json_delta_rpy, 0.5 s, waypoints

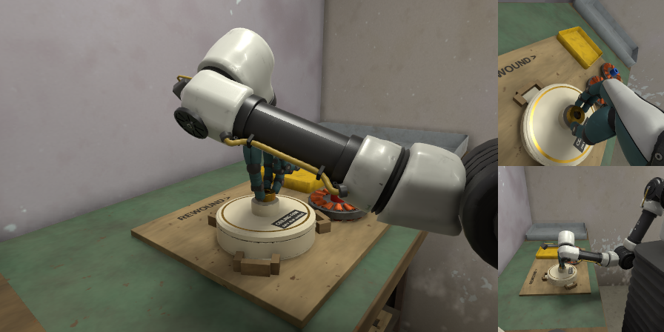R 428 -343 103, 0 0 -100, -5 -100 0, 26, tips 15 29 124, 24 71 125, 6 69 125, -10 40 64, -21 39 58. Base. Camera 231 122 295, 42 -86 -29, -90 -43 -3

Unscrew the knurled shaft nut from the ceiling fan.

{"arm": {"position": {"x": -1.8, "y": -0.9, "z": 0.0}, "rotation": {"roll": 0.2, "pitch": 0.1, "yaw": 33.4}, "grip": 0.11, "thumb": {"thumb_x": 3.8, "thumb_y": 33.3, "thumb_z": -15.1}, "index": {"index_x": -1.9, "index_y": -20.6, "index_z": -6.0}, "middle": {"middle_x": -0.3, "middle_y": -19.2, "middle_z": -7.2}, "ring": {"ring_x": 0.2, "ring_y": -0.2, "ring_z": -5.6}, "little": {"little_x": 0.4, "little_y": 0.0, "little_z": -4.6}}, "base": {"forward": -0.2, "left": -0.4, "turn_left": 0.0}}
